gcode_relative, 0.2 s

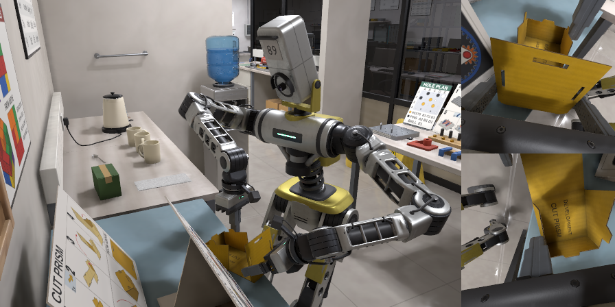R 422 49 65, 0 0 -100, 100 7 0, 0. L 459 172 37, 6 -81 -58, -100 -7 0, 107. Base. Camera 1078 677 615, -68 -66 -33, -69 72 -2

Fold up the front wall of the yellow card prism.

T1 G91 G1 X21.6 Y1.6 Z-15.5
T2 G91 G1 X0.0 Y0.0 Z0.0 A0.0 B0.0 C0.0 S95.0
